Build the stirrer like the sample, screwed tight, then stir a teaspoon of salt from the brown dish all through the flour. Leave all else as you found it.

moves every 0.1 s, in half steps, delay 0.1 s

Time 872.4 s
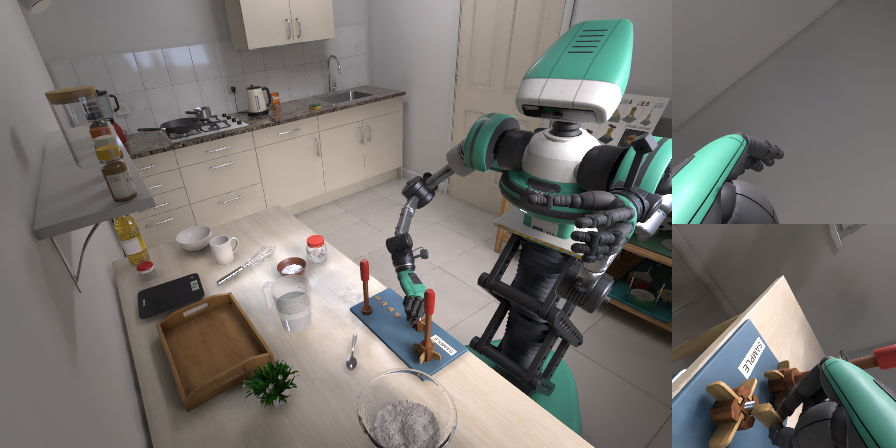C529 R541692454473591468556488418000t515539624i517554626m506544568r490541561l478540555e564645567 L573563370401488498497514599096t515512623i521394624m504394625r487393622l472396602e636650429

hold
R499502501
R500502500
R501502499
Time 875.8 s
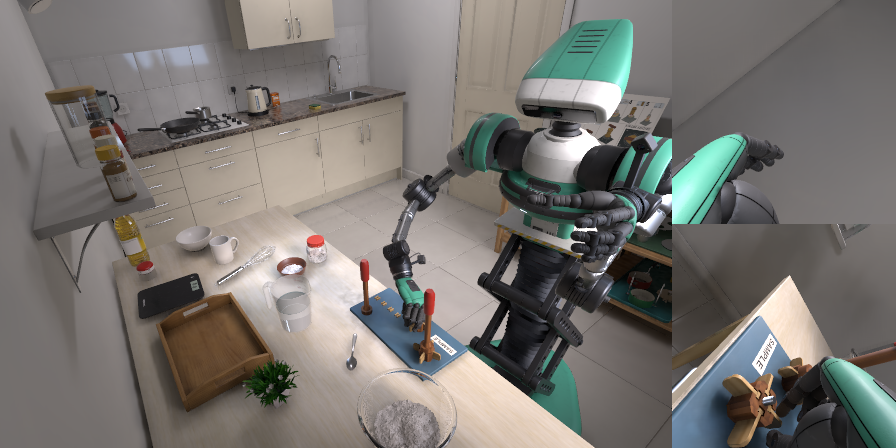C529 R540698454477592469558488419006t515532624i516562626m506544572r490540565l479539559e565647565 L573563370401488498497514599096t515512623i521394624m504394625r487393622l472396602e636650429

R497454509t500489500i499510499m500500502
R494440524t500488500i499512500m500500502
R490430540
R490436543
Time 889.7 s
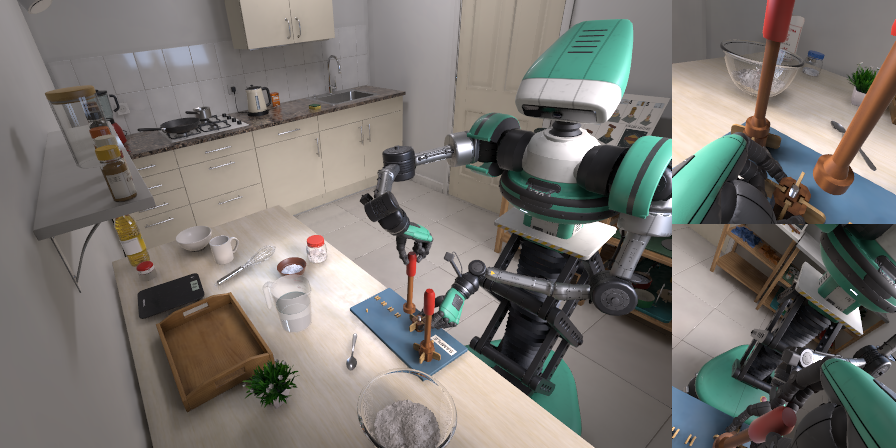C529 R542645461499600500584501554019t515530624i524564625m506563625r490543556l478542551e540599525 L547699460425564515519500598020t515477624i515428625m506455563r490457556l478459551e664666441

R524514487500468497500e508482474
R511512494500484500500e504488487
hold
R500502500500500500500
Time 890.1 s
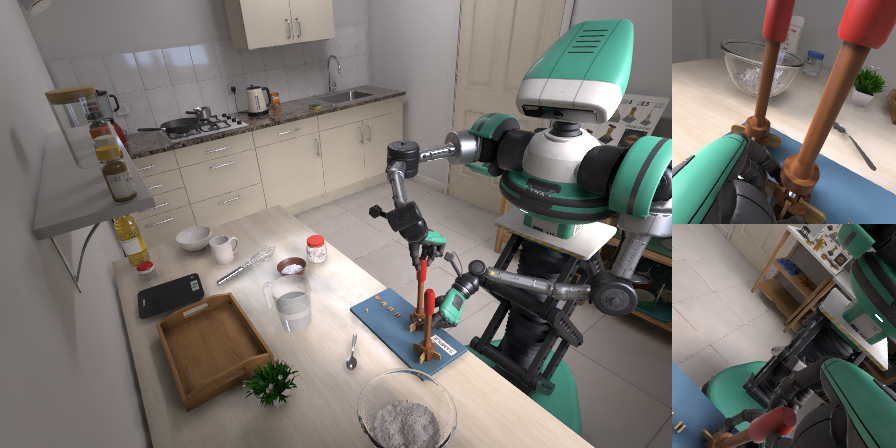C529 R547647458500600500568500573019t515530624i524564625m506563625r490543556l478542551e542594519 L547699460425564515519500598020t515477624i515428625m506455563r490457556l478459551e664666441

hold
Ri497489496 Lt502460483i507542480
hold
R499500501
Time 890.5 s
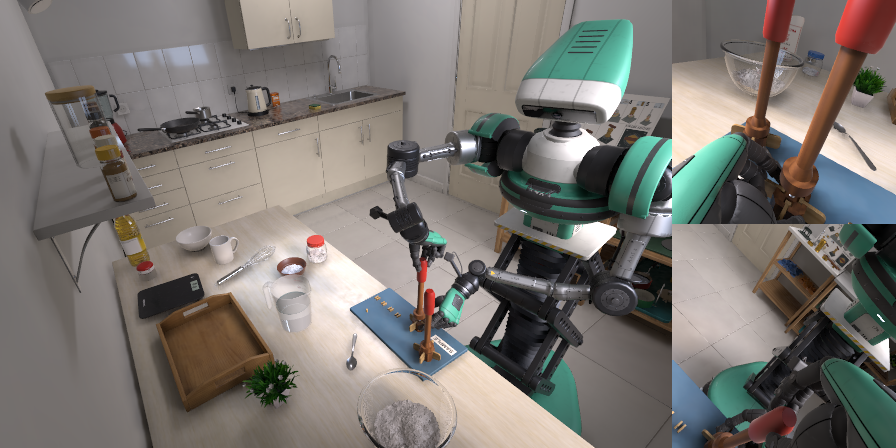C529 R547648458500600500568500574019t515530624i524564625m506563625r490543556l478542551e542594519 L547699460425564515519500598020t515477624i515428625m506455563r490457556l478459551e664666441

R496502504500500497500e499496504
R495506506e499492504
R496506504500500497500e500488500 L501504499
R499504501e501488499
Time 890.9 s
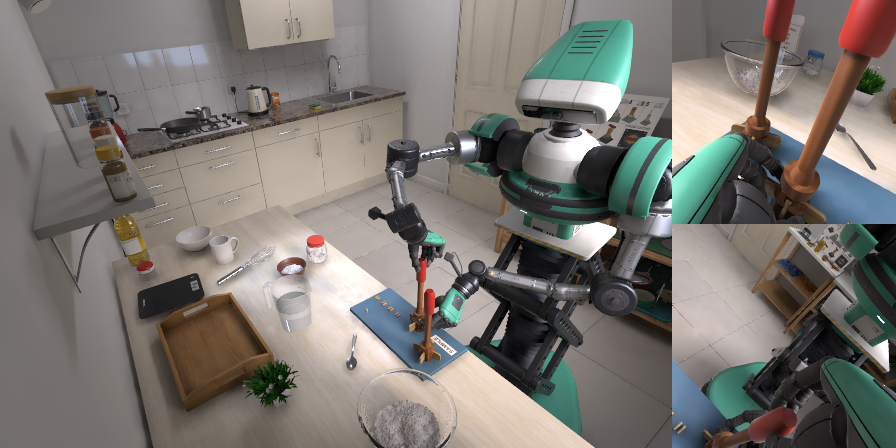C529 R547648459501600500568499574019t515530624i523564625m506563625r490543556l478542551e542594520 L547699460425564515519500598020t515477624i517428625m506455563r490457556l478459551e664667441

R500504500e501488499
R501506499e501490499
R501506499e501490499
R499506499e501494499
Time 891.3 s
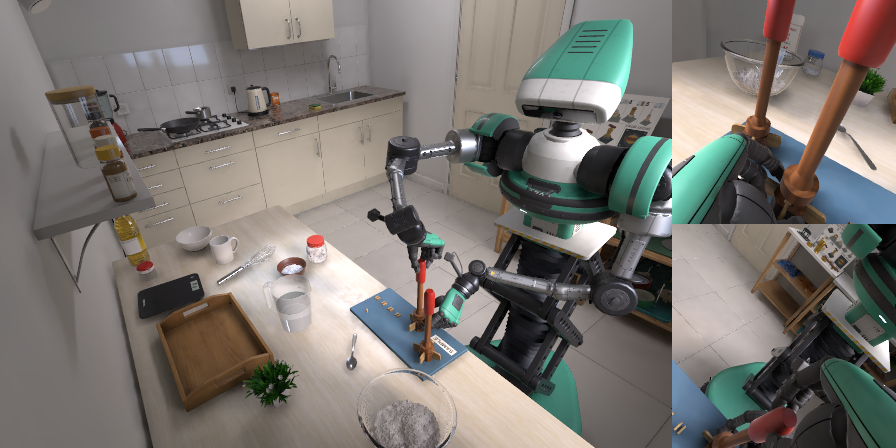C529 R547649459502600500568499574019t515530624i523564625m506563625r490543556l478542551e542591519 L547699460425564515519500598020t515477624i517428625m506455563r490457556l478459551e664666441

R500508500e501496499
R500508500
R500506500
R500506500
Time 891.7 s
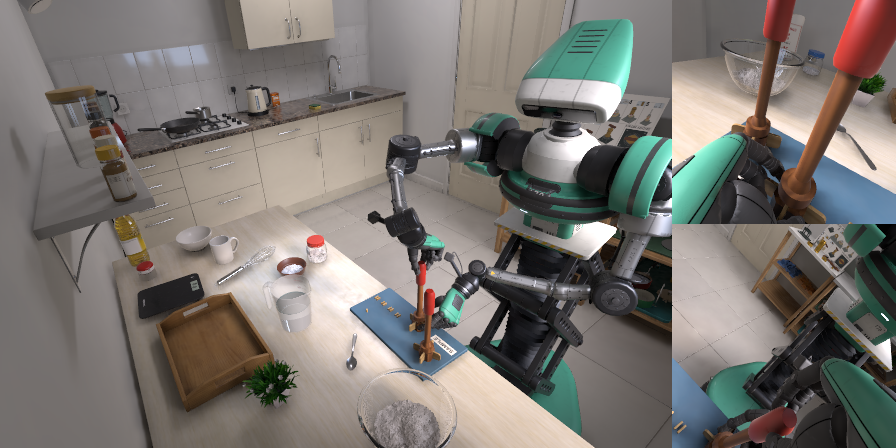C529 R547651459502600500568499574019t515530624i523564625m506563625r490543556l478542551e542590519 L547699460425564515519500598020t515477624i517428625m506455563r490457556l478459551e664666441

R500504500
hold
hold
R500502500500530500500 Lt503460483
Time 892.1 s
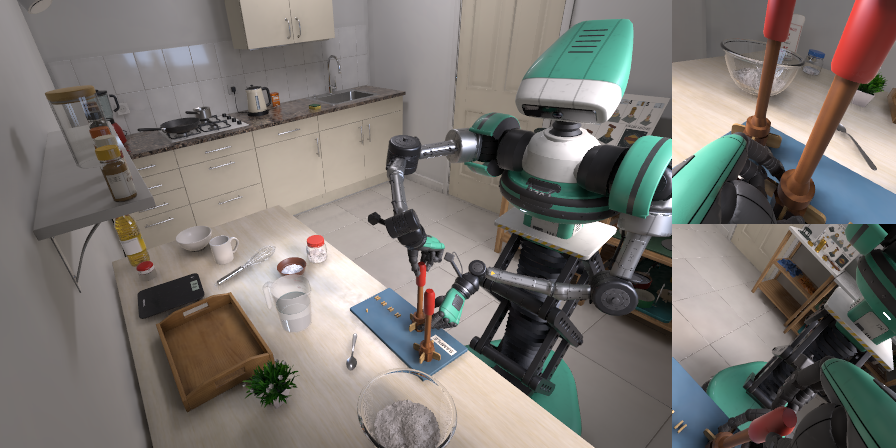C529 R547652459502600500568499574019t515530624i523564625m506563625r490543556l478542551e542591519 L547699460425564515519499598020t515477624i517428625m506455563r490457556l478459551e664666441

R500502500500564500500
R497502500501596499500e483508561
R497502500501612499500
R499500499501622499500e485500598
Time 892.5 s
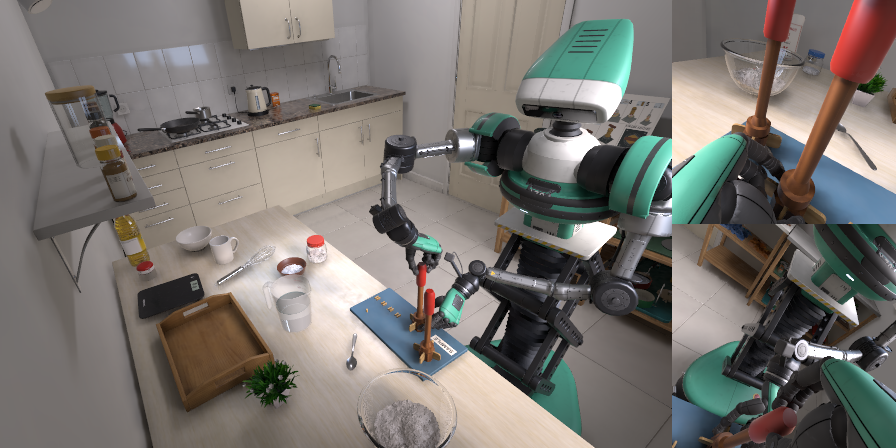C529 R547652459502600500594499535019t515530624i523564625m506563625r490543556l478542551e540592525 L547699460425564515519499598020t515477624i517428625m506455563r490457556l478459551e664666441

R500500500501624499500
R500500500501626499500e499490617
R499500499501624499500
R500500497500620497500e514478601
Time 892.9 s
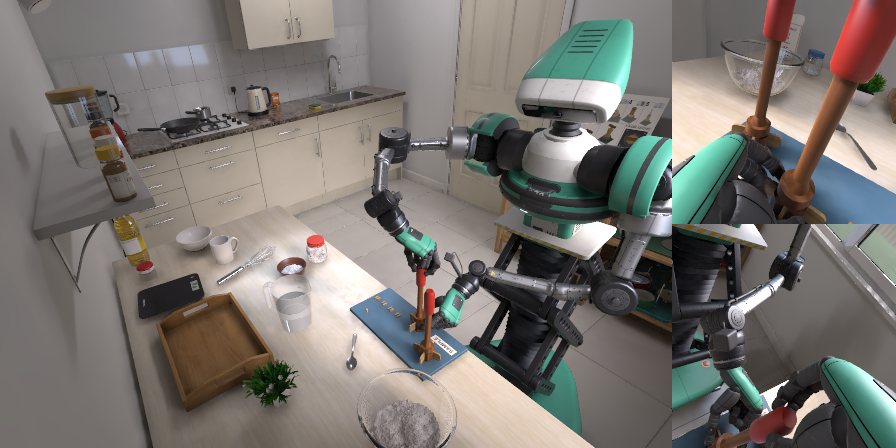C529 R547652459501600501588500453019t515530624i523564625m506563625r490543556l478542551e538592545 L547699460425564515519499598020t515477624i517428625m506455563r490457556l478459551e664666440

R500500497500616497500t501519494
R503500497499602499500e517464563 Lt504460484
R503500497499588499500
R503500497500580497500
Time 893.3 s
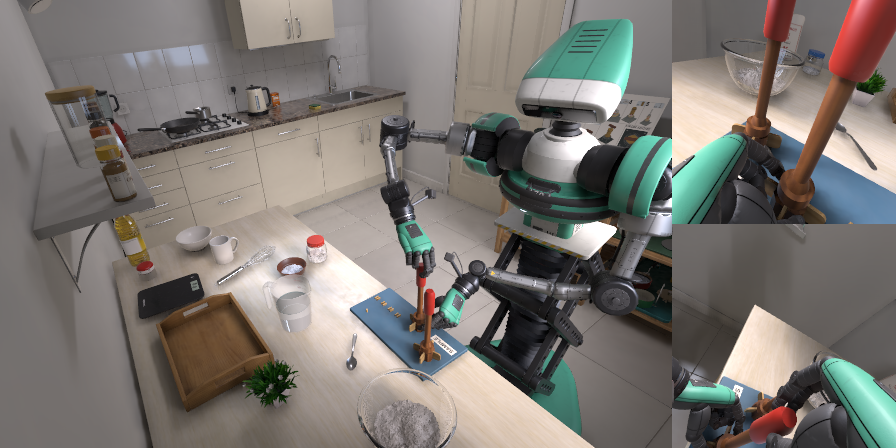C529 R547652459501600500533500405019t514530624i523564625m506563625r490543556l478542551e542586562 L547699460425565515519500598020t516477624i517428625m506455563r490457556l478459551e664666440

R501500496500578497500
R500500497501576499500e502500507
R499500499503576500500e496528502 Le501504501
R496502502503584500500
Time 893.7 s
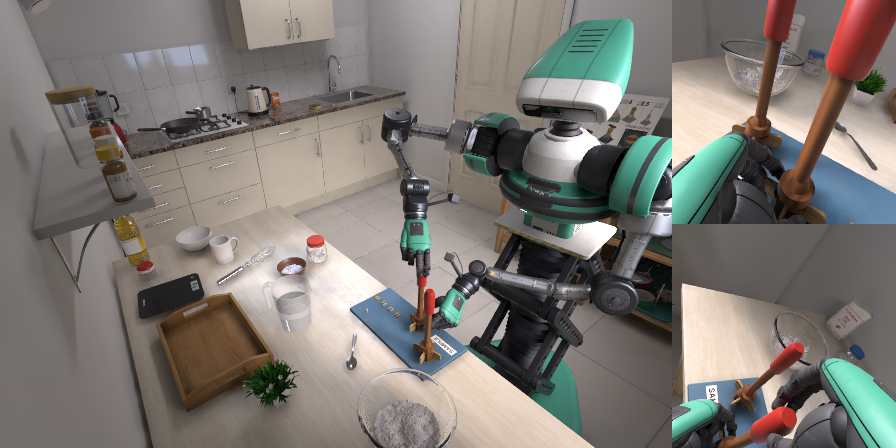C529 R547652458502600500480500402019t513530624i523564625m506563625r490543556l478542551e544582565 L547699460425564515519500598020t516477624i517428625m506455563r490457556l478459551e664666440

R496502502504598498500
R497502500504610498500
R499502499504618498500t504519494
R497502497504624501500e485492382
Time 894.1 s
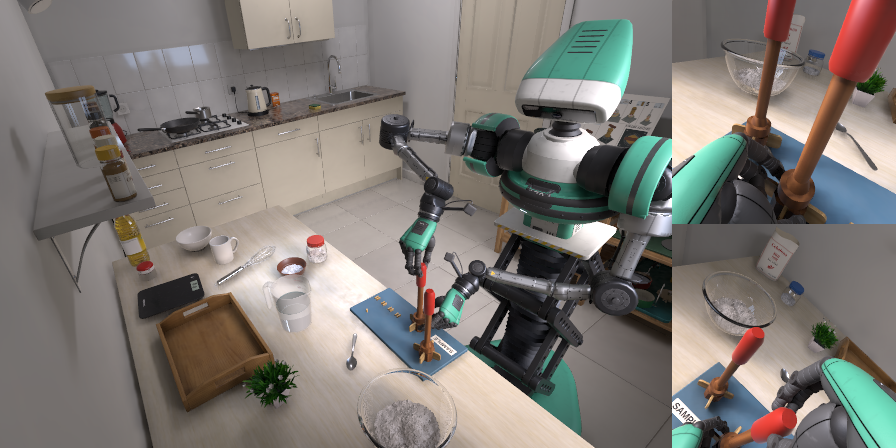C529 R547652459503600500423502436019t513529624i523563625m506563625r490543556l478542551e541585559 L547699460425565515519500598020t516477624i517428625m506455563r490457556l478459551e664666441

R497502500506626500500e493492376
R499502501506626500500
R500502500507624498500e514492384
R503502500506620497500e524466393
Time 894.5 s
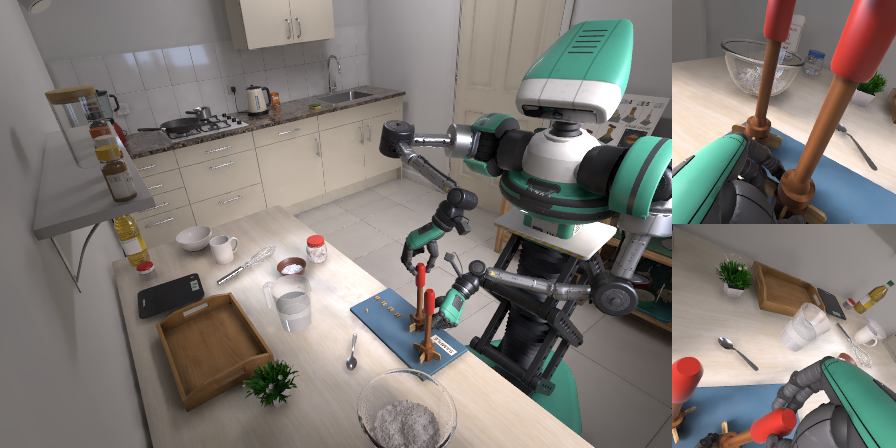C529 R546652459502600499401502515019t514529624i523563625m506563625r490543556l478542551e539584537 L547699460425564515519500598020t516477624i517428625m506455563r490457556l478459551e664666441

R501502501504606498500e533450413
R501502501504582498500e528460438
R501500501504546498500
hold
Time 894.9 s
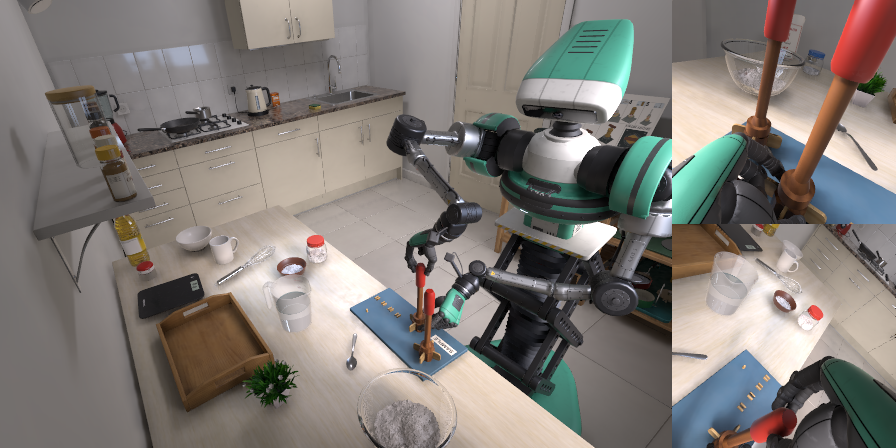C529 R546652459501600499431501572019t514529624i523563625m506563625r490543556l478542551e544577520 L547699460425564515519500598020t516477624i517428625m506455563r490457556l478459551e664666441

R500502500
hold
Rt504518495i499491498m500492497
Rt502508498i499496499m500496499
Rt500499500i499500500m500501500
Ri500501500
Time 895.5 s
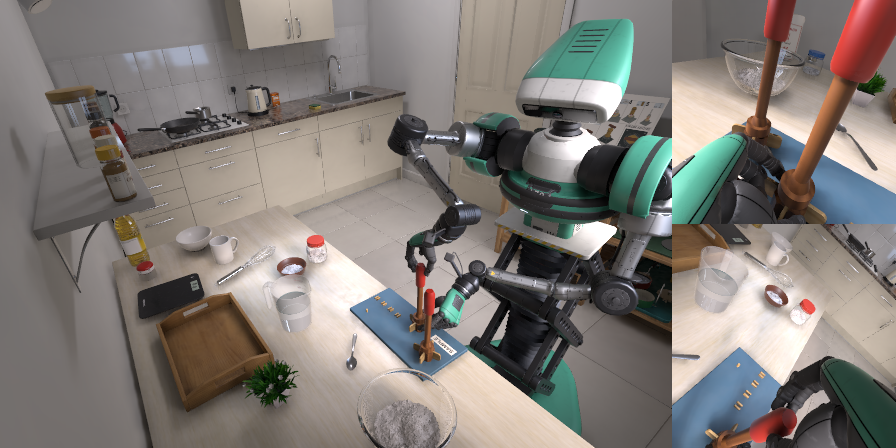C529 R546652459501600500433501574020t514528624i523564625m506563625r490543556l478542551e545576518 L547699460425565515519500598020t516477624i517428625m506455563r490457556l478459551e664666441

Rt500499500i500502500m500502500
Rt500499500i500502500m500502500
Rt500497500i500504500m500504500
Rt501492500i500507500m500509500r500498504l501498503
Rt501494500m500507500r500499504l500499503
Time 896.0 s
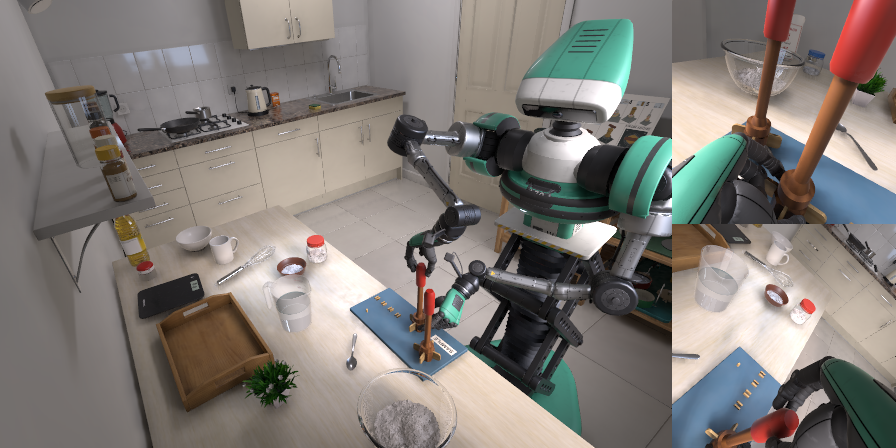C529 R546652459502600500433501574027t513525624i523567625m506567625r490543556l478542551e545576518 L547699460425565515519500598020t516477624i517428625m506455563r490457556l478459551e664666441

Rt501496500i500505500r500498507l501498505
Rl500499503
Rr500500504l500500502
Rr500500502l500500502
